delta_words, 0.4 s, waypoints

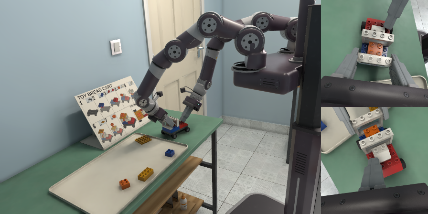R 73 538 1225, -57 77 -28, -45 0 89, 0. L -13 528 1181, 48 77 42, 66 1 -75, 63. Base. Camera 611, -3 35 94, 100 9 0

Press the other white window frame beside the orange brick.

R down 2 near 1 tipaway 0 L right 3 down 10 away 2 tipaway 0 close 10 B500500500
